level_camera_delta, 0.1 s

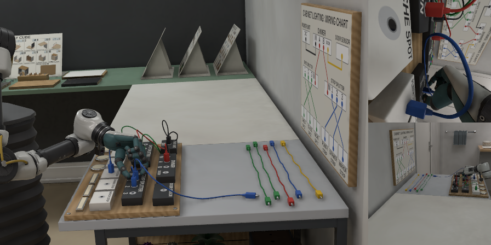R -160 489 1361, 20 55 -81, 98 -8 18, 14, tips 16 26 124, 15 67 125, 6 44 71, -10 40 66, -22 39 59. Base. Camera 1363, -1 25 97, 100 6 0

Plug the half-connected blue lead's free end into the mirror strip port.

R497482513500500500498t499501500i500499501m500500501r500500500l500500500 B500500500
